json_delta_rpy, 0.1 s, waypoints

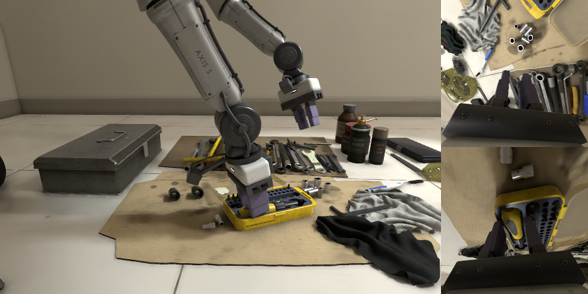R 142 -26 48, 15 17 -97, -77 64 0, 34. L 181 229 164, 40 -13 -91, -90 14 -42, 20. Base. Camera 331 -480 322, -48 82 -31, 86 50 -1

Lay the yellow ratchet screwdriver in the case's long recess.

{"right": {"position": {"x": 0.0, "y": 0.0, "z": 3.0}, "rotation": {"roll": 0.0, "pitch": 0.1, "yaw": 0.0}}, "left": {"position": {"x": 0.2, "y": -0.2, "z": 0.2}, "rotation": {"roll": 0.1, "pitch": 0.3, "yaw": 0.0}}, "base": {"forward": 0.2, "left": 0.1, "turn_left": 0.0}}
